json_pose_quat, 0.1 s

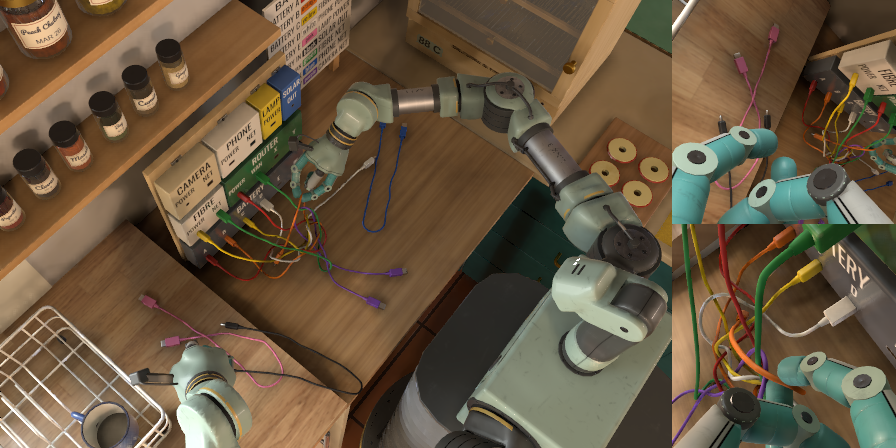R 618 -62 109, 11 65 -75, 46 -70 -54, 12, tips 0 28 100, 7 0 143, -7 1 143. L 486 339 298, 58 -27 -77, 70 -32 64, 21, tips 0 -28 101, 12 -7 146, -11 -7 146. Base. Camera 148 435 1333, 27 -36 -89, -77 -64 2
{"right": {"position": [0.618, -0.062, 0.109], "rotation": [0.327, -0.913, -0.203, -0.134], "gripper": 0.012, "thumb": [0.000, 0.028, 0.100], "index": [0.007, 0.000, 0.143], "middle": [-0.007, 0.001, 0.143]}, "left": {"position": [0.486, 0.339, 0.298], "rotation": [0.288, 0.790, 0.509, 0.184], "gripper": 0.021, "thumb": [0.000, -0.028, 0.101], "index": [0.012, -0.007, 0.146], "middle": [-0.011, -0.007, 0.146]}, "base": [0.000, 0.000, 0.000]}

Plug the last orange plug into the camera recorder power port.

{"right": {"position": [0.614, -0.066, 0.126], "gripper": 0.000, "index": [-0.002, -0.001, 0.138], "middle": [0.002, -0.001, 0.138]}, "left": {"thumb": [0.000, -0.027, 0.100], "index": [0.012, -0.008, 0.146]}}
